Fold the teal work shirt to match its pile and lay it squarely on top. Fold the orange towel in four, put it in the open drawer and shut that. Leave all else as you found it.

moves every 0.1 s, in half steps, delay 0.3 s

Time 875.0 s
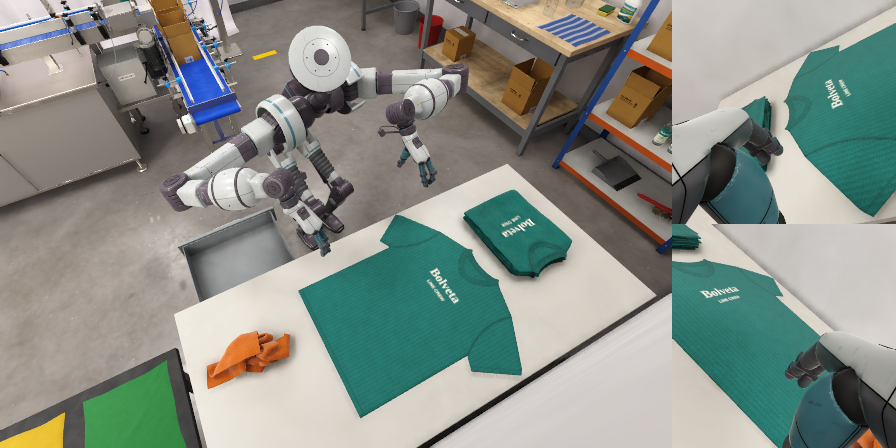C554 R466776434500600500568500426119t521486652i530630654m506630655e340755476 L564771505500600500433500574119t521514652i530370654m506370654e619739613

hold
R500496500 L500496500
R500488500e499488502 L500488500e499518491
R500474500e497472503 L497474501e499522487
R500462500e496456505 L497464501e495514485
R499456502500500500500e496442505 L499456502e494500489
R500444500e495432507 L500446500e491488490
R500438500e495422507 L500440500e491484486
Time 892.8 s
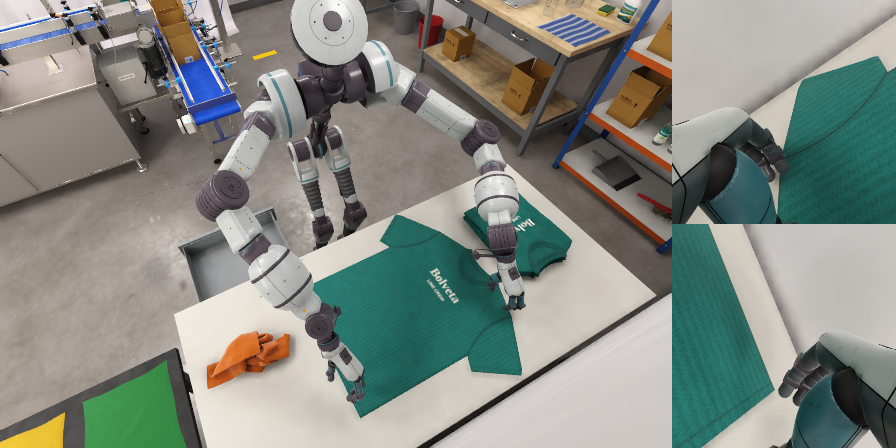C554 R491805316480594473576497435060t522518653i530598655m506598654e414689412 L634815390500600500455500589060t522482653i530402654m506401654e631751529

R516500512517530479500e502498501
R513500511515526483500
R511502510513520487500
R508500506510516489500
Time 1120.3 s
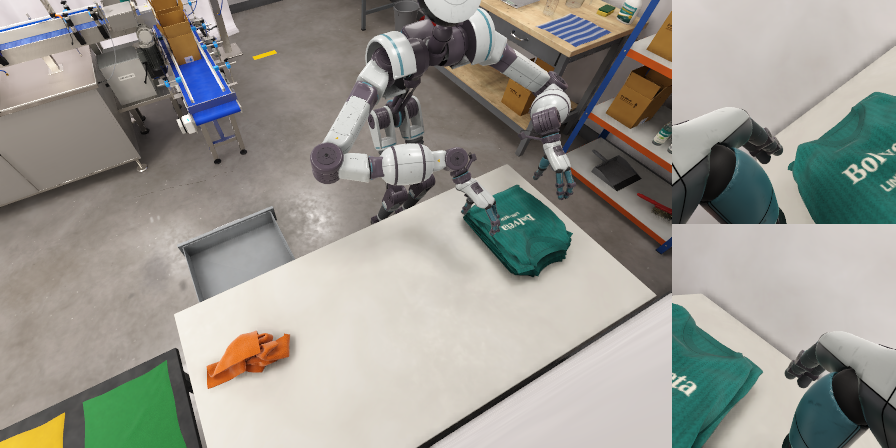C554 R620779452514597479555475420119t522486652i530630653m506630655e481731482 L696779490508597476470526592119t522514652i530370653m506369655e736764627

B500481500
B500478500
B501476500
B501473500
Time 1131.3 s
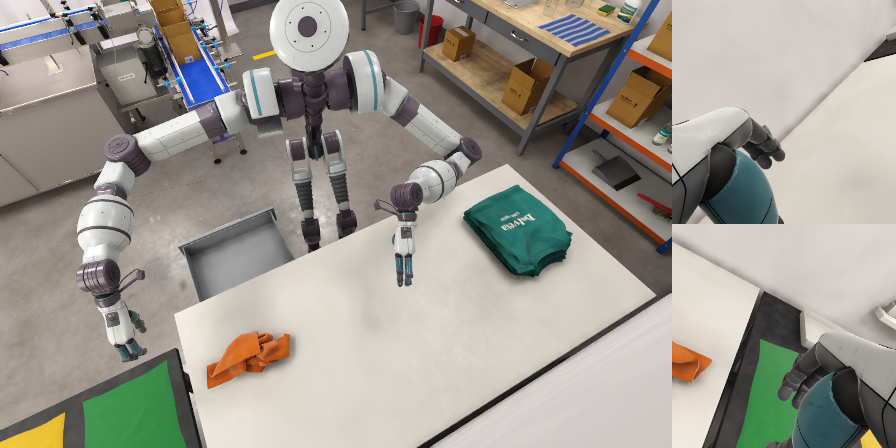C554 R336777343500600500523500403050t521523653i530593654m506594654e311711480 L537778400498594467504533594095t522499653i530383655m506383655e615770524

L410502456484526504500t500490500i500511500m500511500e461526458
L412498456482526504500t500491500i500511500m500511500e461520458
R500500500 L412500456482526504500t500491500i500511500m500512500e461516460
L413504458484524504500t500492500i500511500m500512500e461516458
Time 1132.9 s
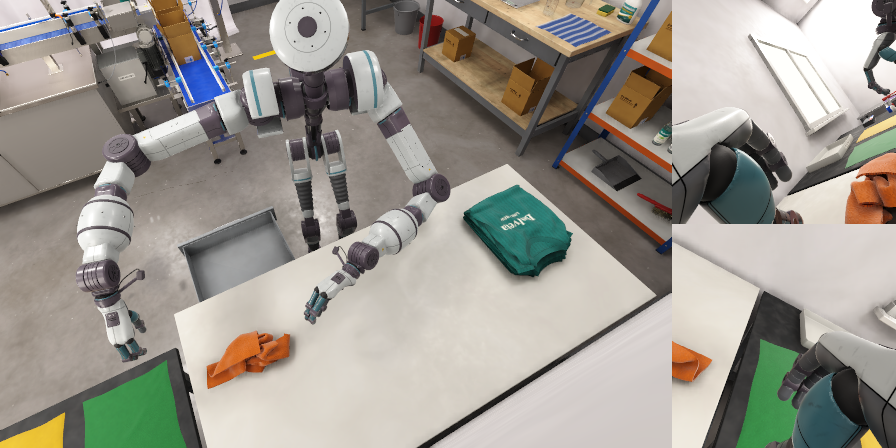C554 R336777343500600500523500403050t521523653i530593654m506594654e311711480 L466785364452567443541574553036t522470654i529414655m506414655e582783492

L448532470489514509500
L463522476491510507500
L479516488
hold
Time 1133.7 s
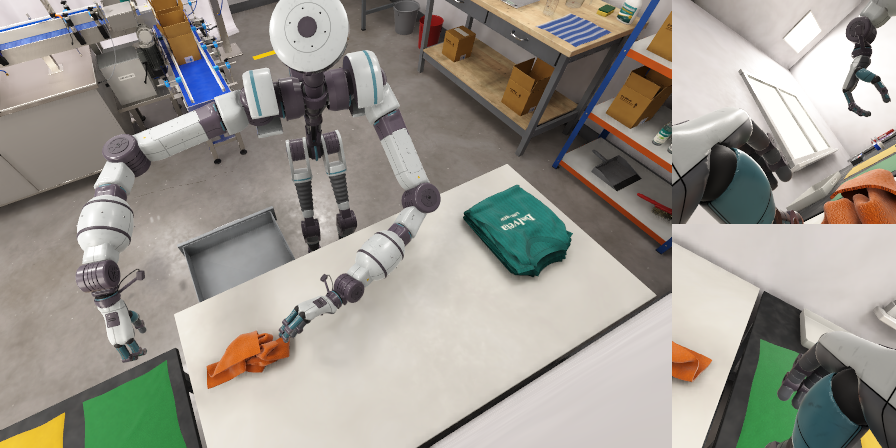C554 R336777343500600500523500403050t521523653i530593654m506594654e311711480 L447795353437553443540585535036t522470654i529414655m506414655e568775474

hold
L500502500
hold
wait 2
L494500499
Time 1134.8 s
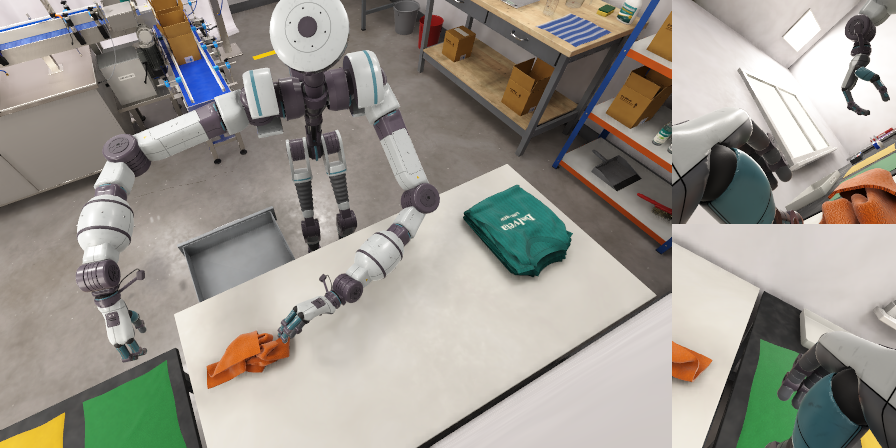C554 R336777343500600500523500403050t521523653i530593654m506594654e311711480 L445795353437554444540584536036t522470654i529414655m506414655e567775473

L461504490504500496500
L464498488504500496500
L465506490504500496500
L464508488504500496500
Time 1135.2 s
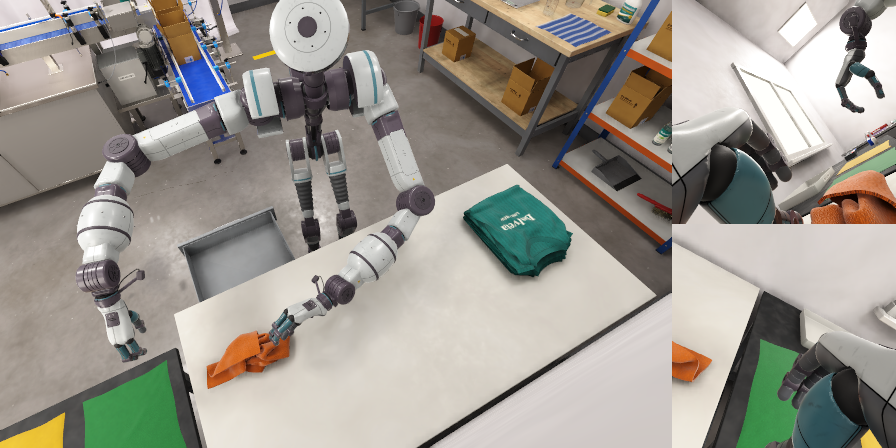C554 R336777343500600500523500403050t521523653i530593654m506594654e311712480 L438796351438557446542582537036t522470654i529414655m506414655e563775471

L464512488504500496500
L466514486504500496500
L468518488
L468518488
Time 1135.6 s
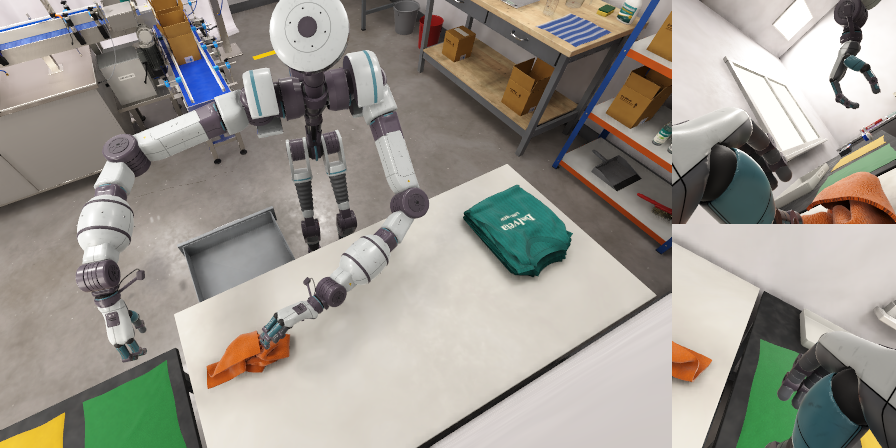C554 R336777343500600500523500403050t521523653i530593654m506594654e311711480 L431797349440560447545580540036t522470654i529414655m506414655e556773467

L468518488
L466514486
L468510486
L472506487
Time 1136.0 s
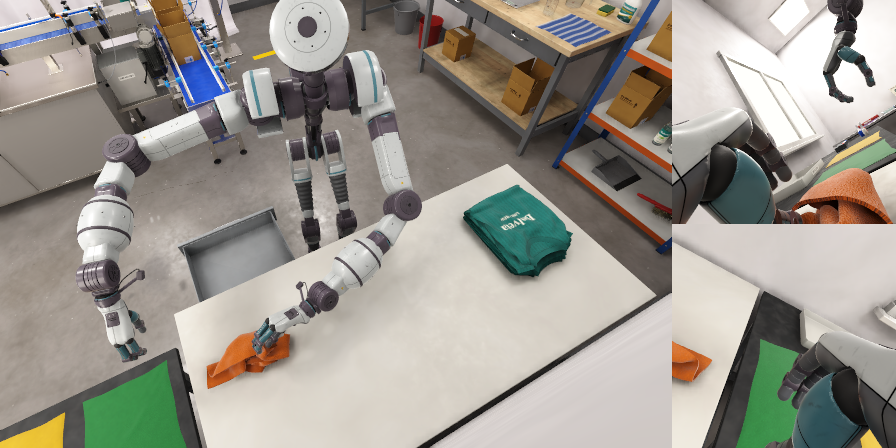C554 R336777343500600500523500403050t521523653i530593654m506594654e311712480 L423801346441561448546579540036t522470654i529414655m506414655e547772463

L477502489
L483502492
L489502495
L496500498t499500499
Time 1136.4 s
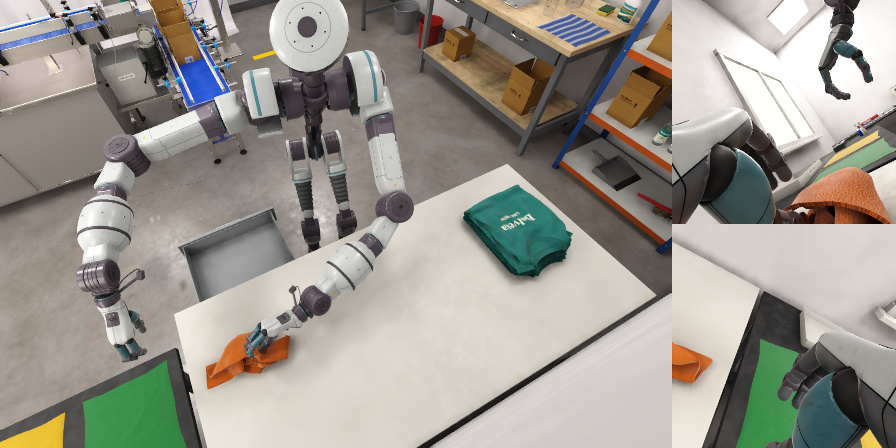C554 R336777343500600500523500403050t521523653i530593654m506594654e311711480 L418803344441561448546579540036t522470654i529414655m506414655e542771461

hold
hold
hold
hold
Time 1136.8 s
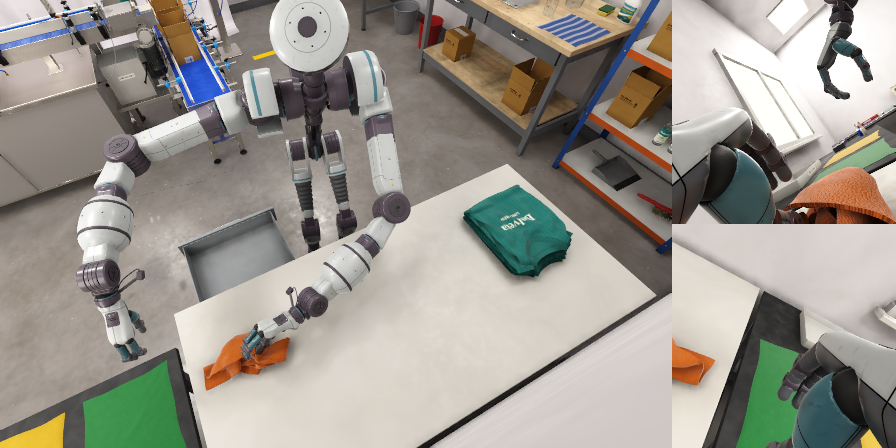C554 R336777343500600500523500403050t521523653i530593654m506594654e311711480 L416803343441561448546579540036t521470653i529414655m506414655e539771460

L496500498t500500501
L490498497
L486496498
L486496498t501500500
L488498497500498500500
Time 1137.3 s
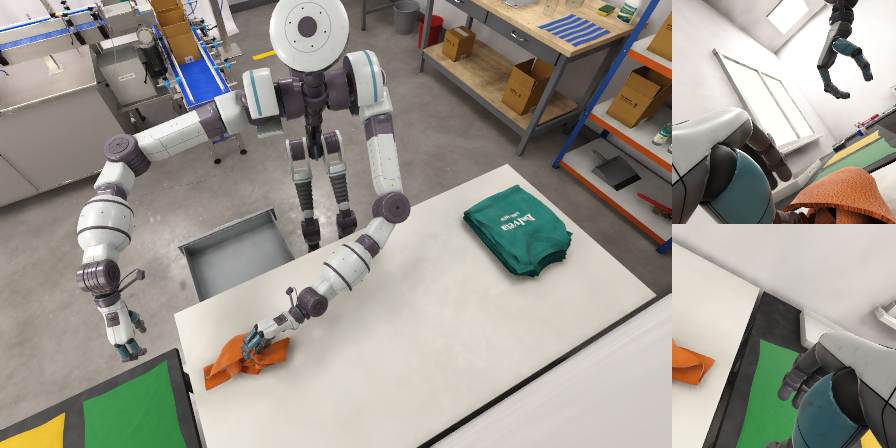C554 R336777343500600500523500403050t521523653i530593654m506594654e311711480 L416803343441561448546579540036t521470653i529414655m506414655e538771460

L488496497
L492498499
hold
hold
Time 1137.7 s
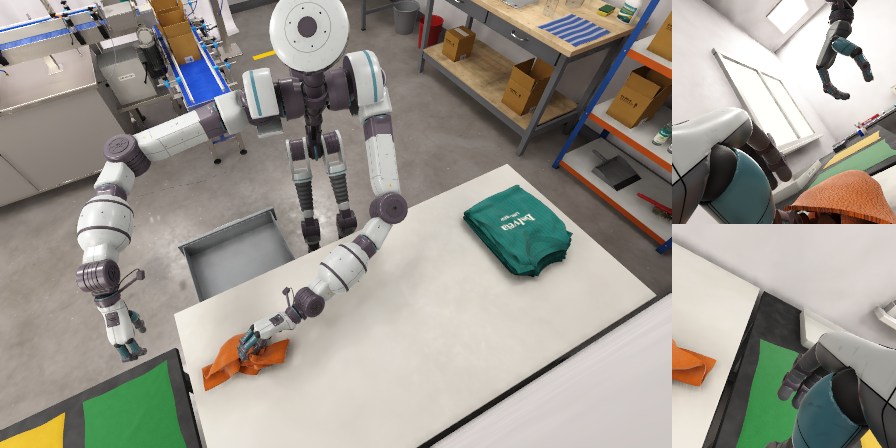C554 R336777343500600500523500403050t521523653i530593654m506594654e311712480 L413802342441562448546579541036t521470653i529414655m506414655e535772460

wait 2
Lt500496500i500504500m500504500
Lt500494500i500506500m500505500
Lm500505500
Lt500495500i500506500m500505500
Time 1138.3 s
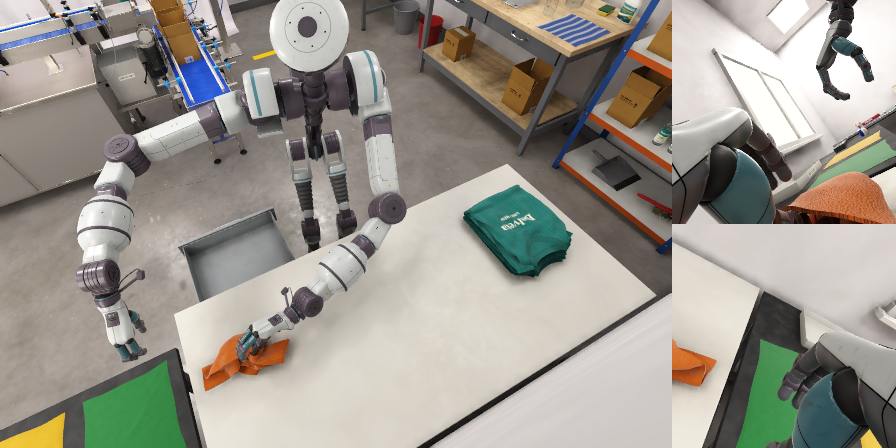C554 R336777343500600500523500403050t521523653i530593654m506594654e311711480 L412802342441561447546579541035t521470653i529415655m506415655e535772460

Lt500495500i500506500m500505500
Lt500495500i500506500m500505500
Lt500495500i500506500m500505500
Lt500495500i500506500m500505500
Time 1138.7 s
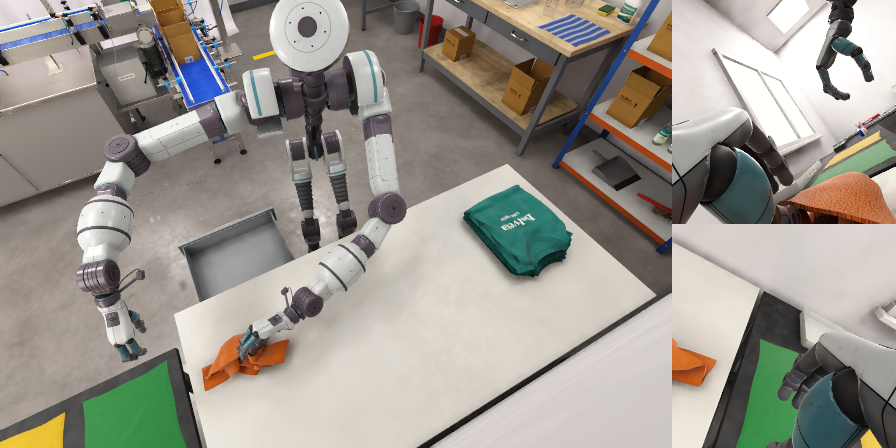C554 R336777343500600500523500403050t521523653i530593654m506594654e311711480 L412802342441561447546579541023t521464653i529421655m506420655e535772460

Lt500495500i500506500m500505500
Lt500495500i500506500m500505500
Lt500495500i500507500m500505500
Lt500494500i500507500m500505500
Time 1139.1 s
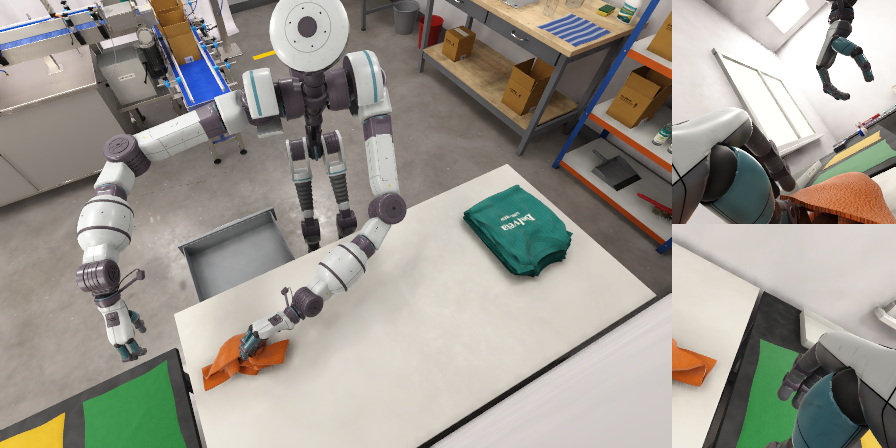C554 R336777343500600500523500403050t521523653i530593654m506594654e311711480 L412802342441561447546579541011t522458654i529429655m506427655e535772460

Lt500494500i500507499m500505500
Lt500492499m499506499
Lt500496499m499506500
Lt500488497i500510497m500502499
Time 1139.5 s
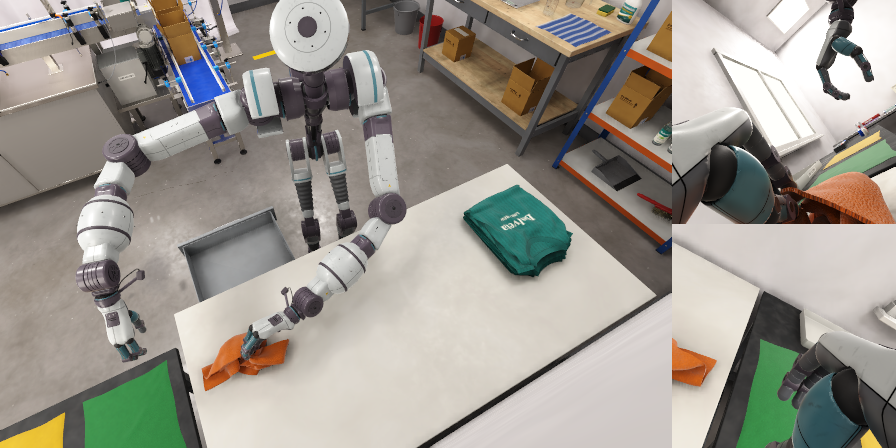C554 R336777343500600500523500403050t521523653i530593654m506594654e311711480 L412802342441561447546579541002t521455654i530434656m506433655e535772460

Lt502475491i499519493m501505497
Lt504462484i498527488m501508494
Lt505459481i498530486m501509495
hold
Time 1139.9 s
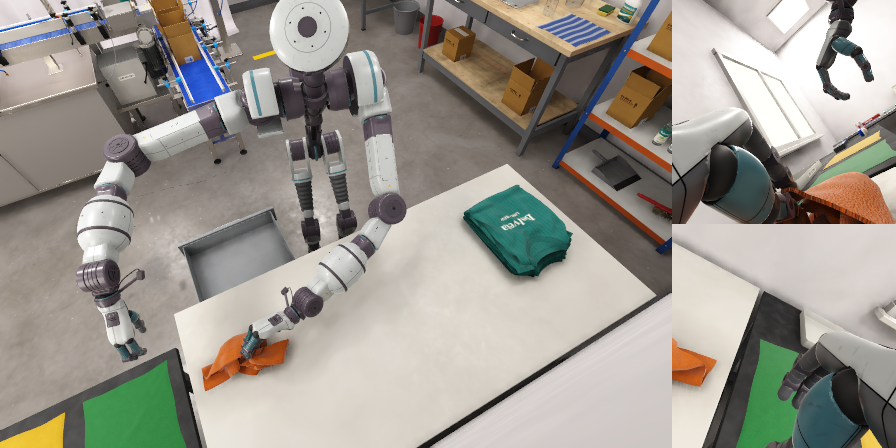C554 R336777343500600500523500403050t521523653i530593654m506594654e311711480 L412802342441561447546579541000t521454655i530434656m506438654e535772460

hold
Lm500505497
hold
hold
hold
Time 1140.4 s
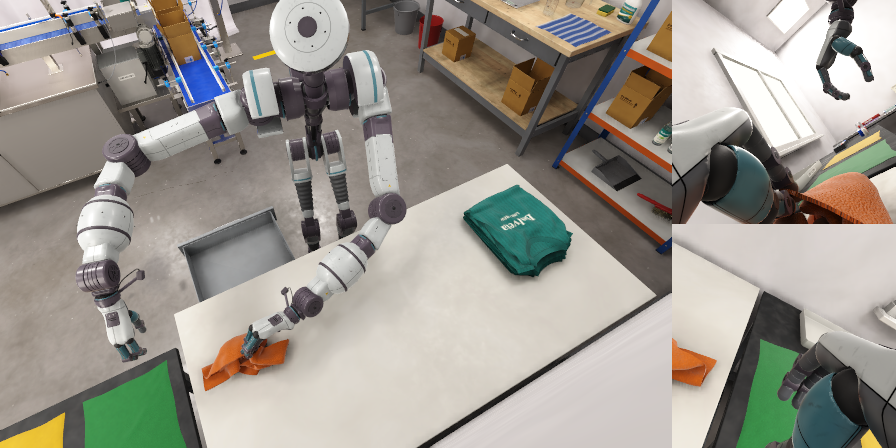C554 R336777343500600500523500403050t521523653i530593654m506594654e311711480 L412802342441561447546579541000t520450654i530435656m507442651e535772460

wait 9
R500498500 L500484500502498500500
R500496500500500498500 L502464500502498498500
R500492500 L506442501504496498500
R500492502502500498500 L508430501504496498500
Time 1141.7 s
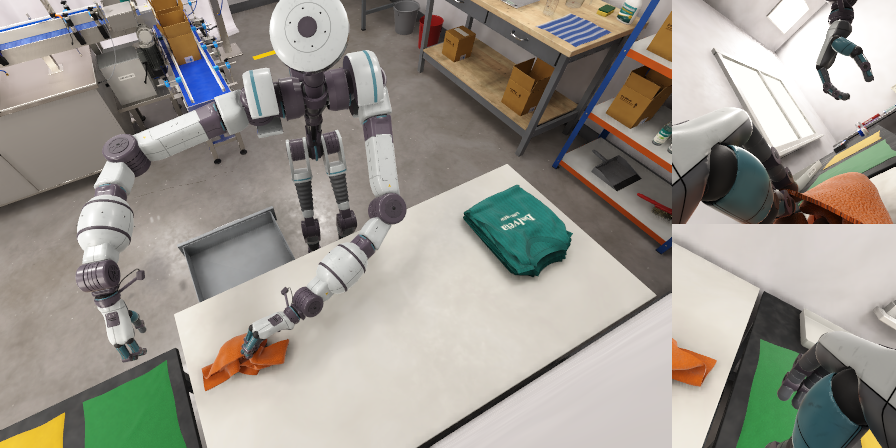C554 R336777343500600500523500403050t521523653i530593654m506594654e311711480 L412802342441562447546579541000t519450654i530435656m506442651e535772460

R502490502502500496500 L510420503504494498500
R502490500502500496500 L516412502504494496500
R502490500502500496500 L519412504504494496500
R504490502502500496500 L521410506504494496500
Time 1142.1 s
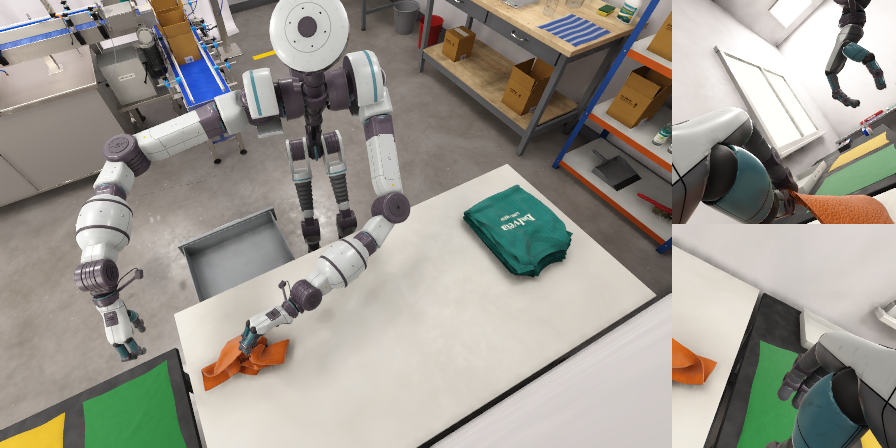C554 R336776343502600500523500403050t521523653i530593654m506594654e311711480 L413790342444564447546577544000t519450654i530435656m506442651e538771460

R504490502501498494500 L521416508504490498500
R502490502501498494500 L525416507502488498500
R506490503503498492500 L525420509502484498500e499514510
R508488503503496490500 L531418511502482498500e497514510
